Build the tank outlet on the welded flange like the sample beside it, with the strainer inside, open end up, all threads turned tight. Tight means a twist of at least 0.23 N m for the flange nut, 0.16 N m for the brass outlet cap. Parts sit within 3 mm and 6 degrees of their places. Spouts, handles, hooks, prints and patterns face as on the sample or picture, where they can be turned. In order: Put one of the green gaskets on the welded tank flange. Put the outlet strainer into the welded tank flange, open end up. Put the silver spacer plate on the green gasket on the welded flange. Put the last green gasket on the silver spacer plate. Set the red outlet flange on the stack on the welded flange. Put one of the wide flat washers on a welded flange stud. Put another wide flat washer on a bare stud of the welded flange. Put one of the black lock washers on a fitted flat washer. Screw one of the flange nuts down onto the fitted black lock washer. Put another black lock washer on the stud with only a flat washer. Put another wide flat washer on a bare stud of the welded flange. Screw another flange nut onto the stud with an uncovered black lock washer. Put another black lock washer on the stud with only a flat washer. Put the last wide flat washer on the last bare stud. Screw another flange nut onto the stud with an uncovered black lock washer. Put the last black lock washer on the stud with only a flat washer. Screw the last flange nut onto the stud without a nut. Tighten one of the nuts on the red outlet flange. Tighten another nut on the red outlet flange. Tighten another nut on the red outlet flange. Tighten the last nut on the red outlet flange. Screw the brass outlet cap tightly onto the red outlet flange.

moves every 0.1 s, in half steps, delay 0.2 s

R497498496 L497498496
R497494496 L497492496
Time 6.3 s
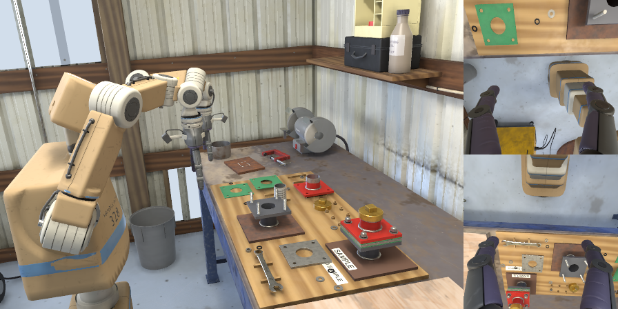C518 R469605526500600500478500598126t500426646i500574647e433540476 L470619624500600500521500402126t500575646i500426647e415551618

R497480496e505490509 L497480496e506486497
R497464496e508474511 L497464496e504468497
R497452496e504464514 L497450496e503456495
R495446497e496464517 L495444497e506456489
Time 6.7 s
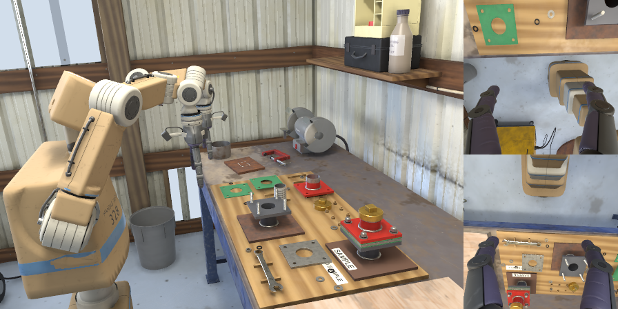C518 R470601526500600500479500598126t500426646i500574647e433537477 L470615624500600500521500402126t500575646i500426647e415547618

R497446496e496464517 L498444498e506456489
R498452498e500464512 L498452498e507460493
R498456498e500464512 L497454496e507460493
R497456496e501464510 L497456496e505460495
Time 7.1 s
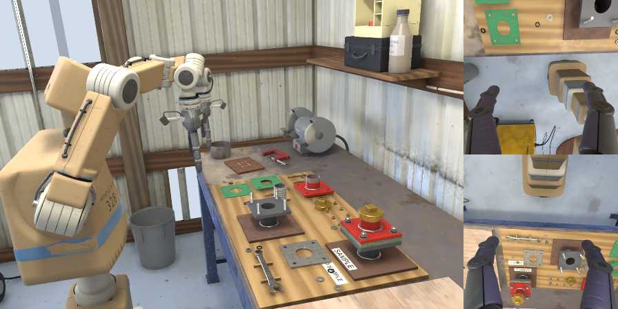C518 R469590526500600500478500598126t500426646i500574647e432529479 L470604624500600500521500402126t500575646i500426647e415537616

R497458494e503466510 L497458496e506462497
R497462496e507466507 L497460496e504464499
R497472496e515470504 L497470496e503468506
hold
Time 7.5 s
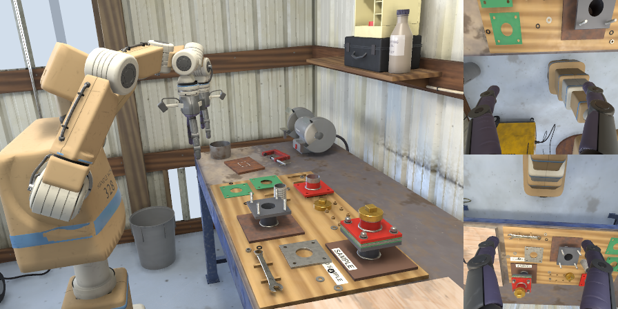C518 R469581526500600500478500598126t500426646i500574647e433520480 L470595624500600500521500402126t500575646i500426647e415528616

hold
hold
R497496496
hold
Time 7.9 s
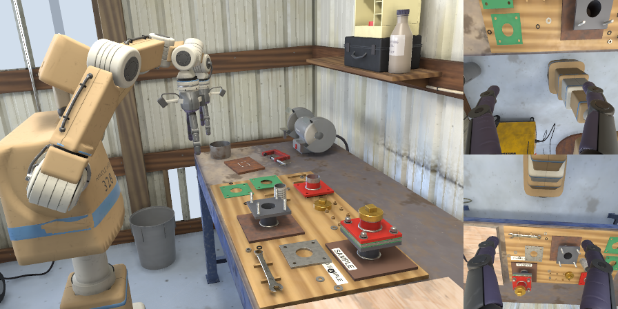C518 R470580526500600500478500598126t500426646i500574647e434518480 L470594624500600500521500402126t500575646i500426647e415526617

hold
hold
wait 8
Re499498496
Re495492491
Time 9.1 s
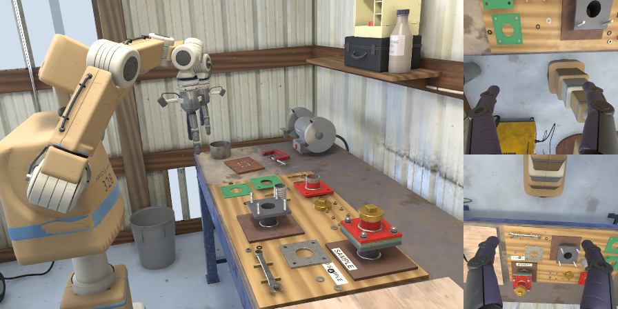C518 R470580526500600500478500598126t500426646i500574647e434518480 L470594624500600500521500402126t500575646i500426647e415526617

Re492490487
hold
Re497494492
hold
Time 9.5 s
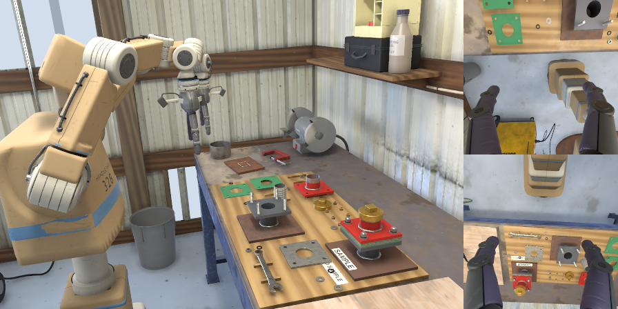C518 R469580526500600499478501598126t500426646i500574647e432516478 L470594624500600500521500402126t500575646i500426647e415526617

hold
hold
B500501500
B502505500
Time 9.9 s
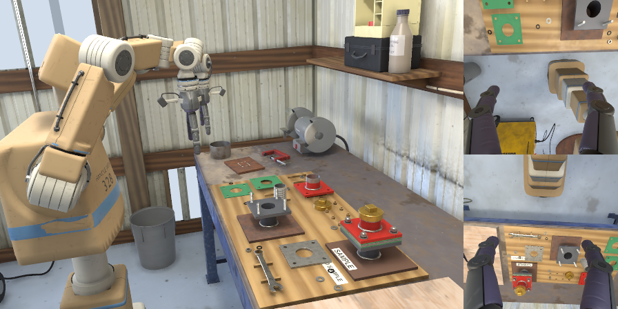C518 R469580526500600500478500598126t500426646i500574647e432515477 L470594624500600500521500402126t500575646i500426647e415525617

B505512500
B508520499
B511528499
B514535499
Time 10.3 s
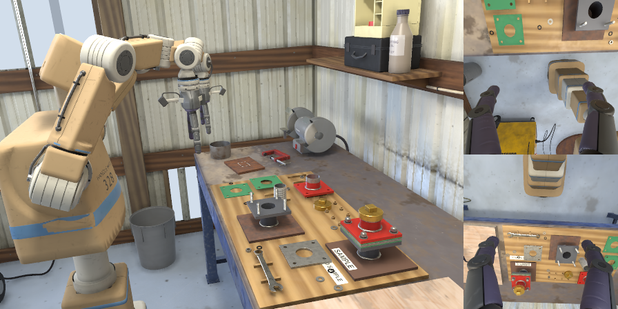C518 R470580530500600500479500598126t500426646i500574647e433515482 L471594629500600500521500402126t500575646i500426647e416526622

B516541499
B519547499
B520551499
B523557499
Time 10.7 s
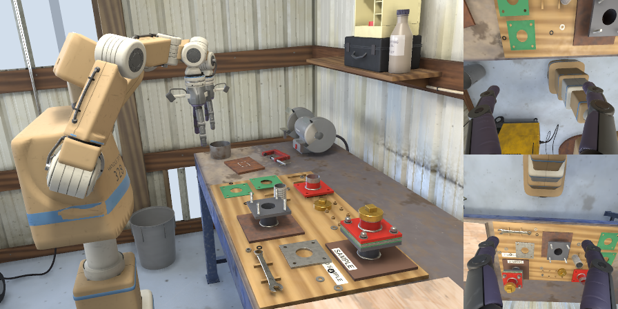C518 R473580549500600500479500598126t500426646i500574647e436515499 L474594647500600500521500402126t500575646i500426647e420526640

B524561499
B526564498
B526565498
B527568498
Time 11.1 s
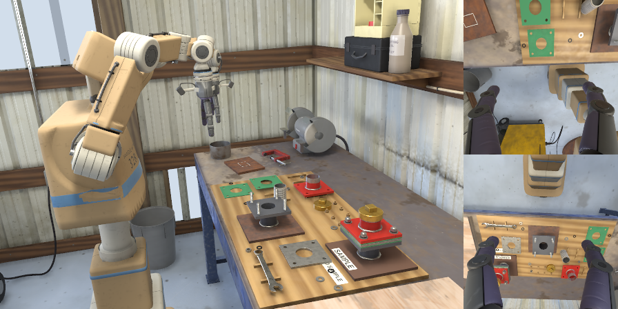C518 R478580576500600500479500598126t500426646i500574647e440515526 L479594674500600500520500402126t500575646i500426647e425526667

B526568499
B526566499
B526565498
B525562498
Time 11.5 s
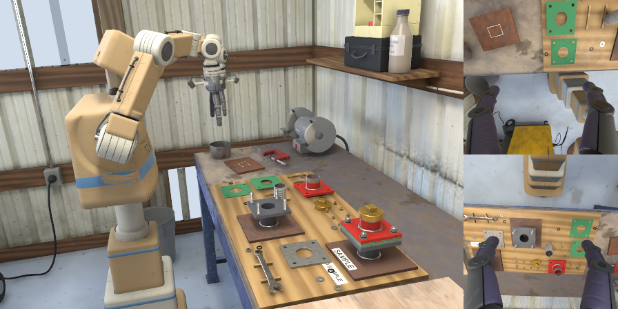C518 R483580606500600500480500598126t500426646i500574647e445515557 L485594704500600500520500402126t500575646i500426647e430525698

B523559499
B522557499
B521553499
B518546499
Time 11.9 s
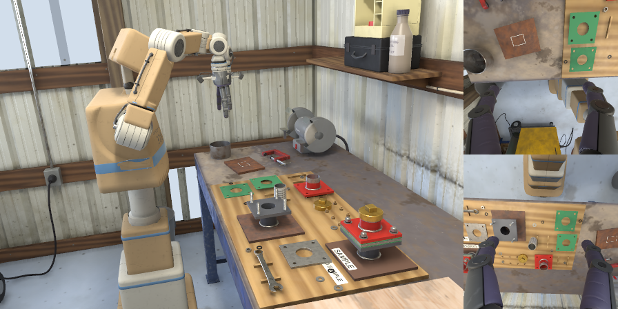C518 R488580633500600500480500598126t500426646i500574647e450515584 L491594731500600500519500402126t500575646i500426647e436525725

B516540499
B514534499
B511527499
B508520499
